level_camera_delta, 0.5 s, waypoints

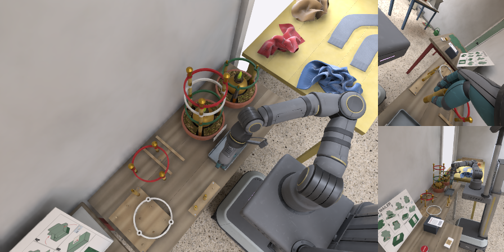R 114 909 239, 0 100 4, -67 3 -74, 9, tips 13 28 104, 20 49 105, 5 50 105. Base. Camera 1106, -1 92 39, 100 2 0

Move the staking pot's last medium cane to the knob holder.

R473581446497447499491t500505498i499497499m500498499 B500500500
